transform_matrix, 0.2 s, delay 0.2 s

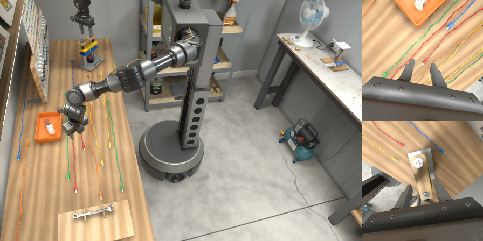R 587 -302 1081, 0 0 -100, 80 -60 0, 54. L 653 444 969, 13 -18 -97, -80 -60 0, 40. Base. Camera 466 1372 2050, -24 -64 -73, -97 22 12
right matrix: 0.604 0.797 0.004 0.587 0.797 -0.604 -0.001 -0.302 0.002 0.004 -1.000 1.081; gripper: 0.054
left matrix: 0.583 -0.801 0.134 0.653 -0.781 -0.598 -0.181 0.444 0.225 0.001 -0.974 0.969; gripper: 0.040
base: 0.000 0.000 0.000

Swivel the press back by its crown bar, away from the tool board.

right matrix: 0.614 0.789 0.005 0.588 0.789 -0.614 -0.001 -0.302 0.002 0.005 -1.000 1.038
left matrix: 0.584 -0.801 0.131 0.653 -0.781 -0.598 -0.181 0.444 0.224 0.003 -0.975 0.969
